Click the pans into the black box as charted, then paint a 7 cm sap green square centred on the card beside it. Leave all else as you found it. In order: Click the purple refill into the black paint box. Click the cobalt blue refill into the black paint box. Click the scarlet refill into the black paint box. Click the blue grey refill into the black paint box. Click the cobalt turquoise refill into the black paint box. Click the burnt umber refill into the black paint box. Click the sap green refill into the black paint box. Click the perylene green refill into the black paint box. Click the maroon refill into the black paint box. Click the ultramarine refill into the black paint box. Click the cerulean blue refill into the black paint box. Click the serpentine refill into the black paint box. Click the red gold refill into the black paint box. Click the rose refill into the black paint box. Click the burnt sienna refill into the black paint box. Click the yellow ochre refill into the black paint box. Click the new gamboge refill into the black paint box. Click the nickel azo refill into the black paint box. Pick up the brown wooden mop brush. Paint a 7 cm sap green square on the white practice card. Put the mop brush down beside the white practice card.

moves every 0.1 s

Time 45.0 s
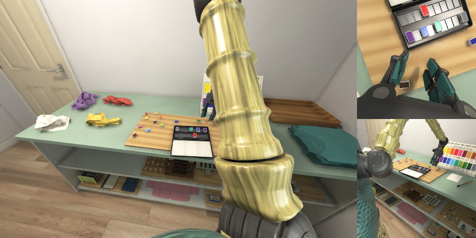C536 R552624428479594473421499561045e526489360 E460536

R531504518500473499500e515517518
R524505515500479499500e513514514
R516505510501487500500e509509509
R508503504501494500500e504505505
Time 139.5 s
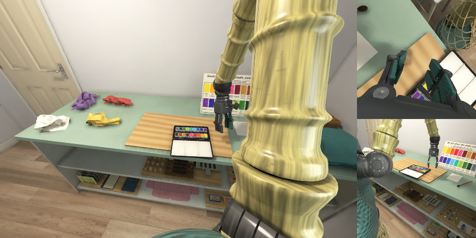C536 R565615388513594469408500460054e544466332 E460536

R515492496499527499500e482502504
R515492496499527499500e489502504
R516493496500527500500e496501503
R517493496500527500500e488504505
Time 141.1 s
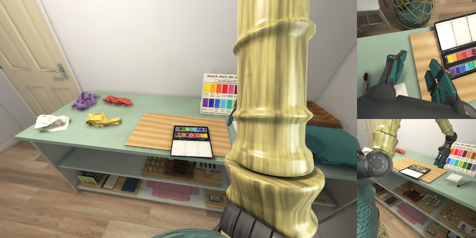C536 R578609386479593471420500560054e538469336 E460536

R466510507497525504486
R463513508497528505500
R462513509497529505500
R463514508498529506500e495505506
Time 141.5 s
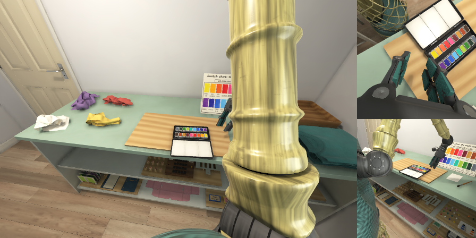C536 R562614389463590478449500586040e534471339 E460536

R464515508498530506500e497503505
R464516508499530506500e502502503
R466517507500528506500e505501502
R472516505500522505500
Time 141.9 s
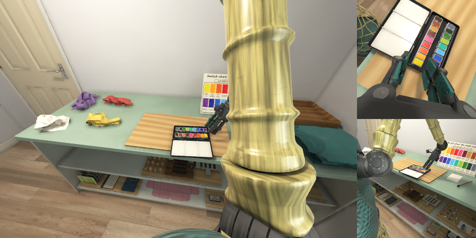C536 R547622393450586495491500600040e533473341 E460536

R482512504500515503500
R491506502501508502500
R497501500
hold
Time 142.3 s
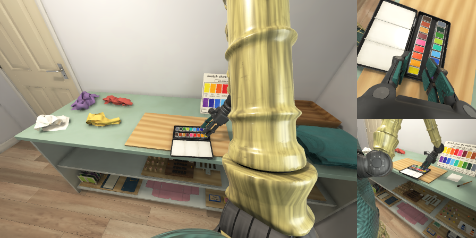C536 R542625394447585502505500600040e535473342 E460536

hold
R499508500
R498514500
R499513500
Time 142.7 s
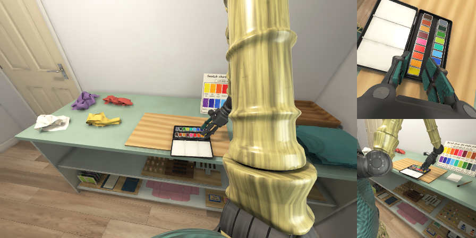C536 R541628394447585503505500600040e537474344 E460536

R500509500
hold
hold
R500500499500500500478
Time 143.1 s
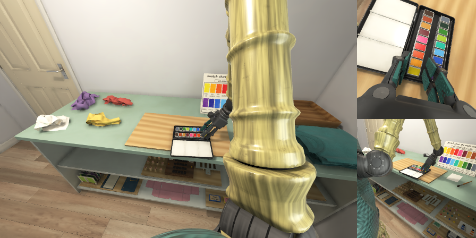C536 R541630394447585503505500600040e538476346 E460536

hold
hold
hold
hold
hold
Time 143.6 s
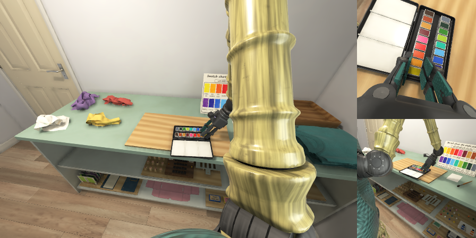C536 R541631394447585503505500600029e538476346 E460536

R499497500
R500494500500500499500
R499491499500500495500
R498491499500500491500
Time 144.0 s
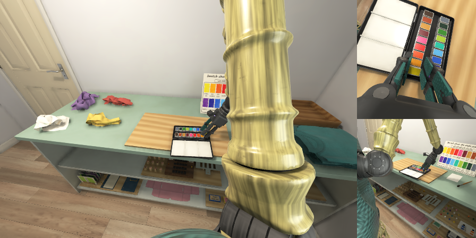C536 R541628394451587503505500600029e534474344 E460536

R496493499499500487500
R497495500499500486500
R498497501499500490500
R499499500
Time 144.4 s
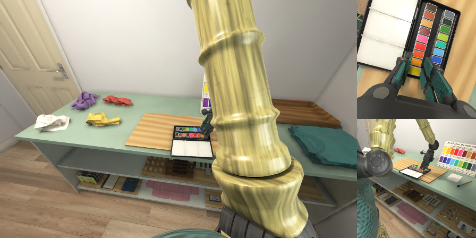C536 R541626394466594502505500600029e516474339 E460536

hold
hold
R500504500e500503504
R500509499e502505507
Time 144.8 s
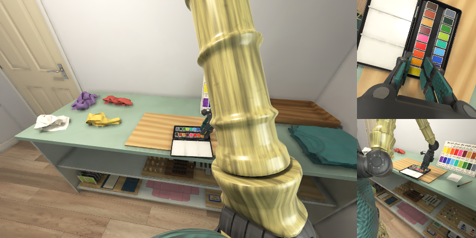C536 R541628394466594501505500600029e515475340 E460536

R501511500e504505508
R501510500
R499510500
R499510499
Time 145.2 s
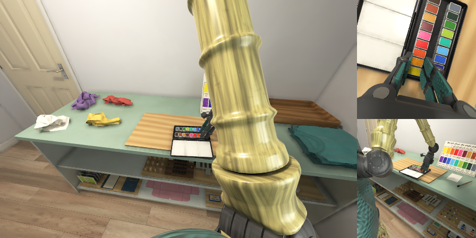C536 R541631394466594502505500600029e517477343 E460536

R500508499
hold
hold
R500505500
R499502500500500500510
